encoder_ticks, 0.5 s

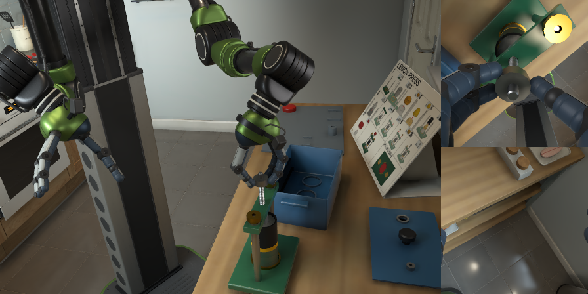R joints 34 -11 135 41 -105 53, 456 -357 332, 67 -24 -71, 1 -95 32, 126, tips 0 -75 146, 12 74 147, -12 74 147. L joints -21 36 64 40 -98 96, 616 -58 246, 1 0 -100, -36 -93 0, 26, tips 0 22 144, 12 -20 146, -12 -22 146. Torso joints 827. Base. Camera 1101 -580 707, -67 58 -47, 69 72 -9
2431,1920,3587,2518,850,2647,126,0,-75,146,12,74,147,-12,74,147,1812,2457,2778,2508,938,3138,26,0,22,144,12,-20,146,-12,-22,146,827,0,0,2048

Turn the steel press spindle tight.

2430,1921,3586,2518,850,2647,126,0,-75,146,12,74,147,-12,74,147,1763,2337,2975,2203,1268,3858,30,0,25,145,12,-23,147,-12,-20,147,827,0,0,2048
